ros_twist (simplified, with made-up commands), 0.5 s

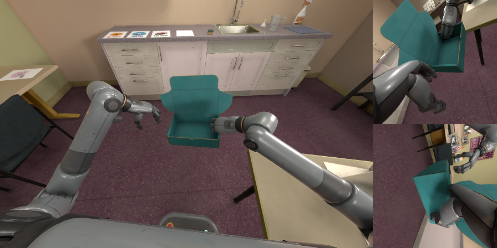R 534 -114 833, 64 2 -77, -3 100 1, 4, tips 16 39 122, 25 59 124, 6 60 124, -14 60 121. L 489 214 881, 1 0 -100, -63 77 -1, 64, tips 17 -7 123, 27 -87 125, 6 -87 125, -16 -87 121. Base. Head 6 49. Camera 128 7 1309, 66 6 -75, 10 -100 0

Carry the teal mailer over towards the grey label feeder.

right_twist: {linear: {x: 0.000, y: -0.002, z: 0.000}, angular: {x: 0.00, y: 0.00, z: 0.00}}
right_gripper: {position: 0.000}
right_thumb: {thumb_x: 0.000, thumb_y: 0.000, thumb_z: 0.000}
right_index: {index_x: 0.000, index_y: 0.000, index_z: 0.000}
right_middle: {middle_x: 0.000, middle_y: 0.000, middle_z: 0.000}
right_ring: {ring_x: 0.000, ring_y: 0.000, ring_z: 0.000}
left_twist: {linear: {x: 0.000, y: -0.002, z: 0.001}, angular: {x: 0.00, y: 0.00, z: 0.00}}
left_gripper: {position: 0.064}
left_thumb: {thumb_x: 0.000, thumb_y: 0.000, thumb_z: 0.000}
left_index: {index_x: 0.000, index_y: 0.000, index_z: 0.000}
left_middle: {middle_x: 0.000, middle_y: 0.000, middle_z: 0.000}
left_ring: {ring_x: 0.000, ring_y: 0.000, ring_z: 0.000}
cmd_vel: {linear: {x: 0.022, y: 0.000}, angular: {z: 0.074}}
head: {pan: 0.00, tilt: 0.00}
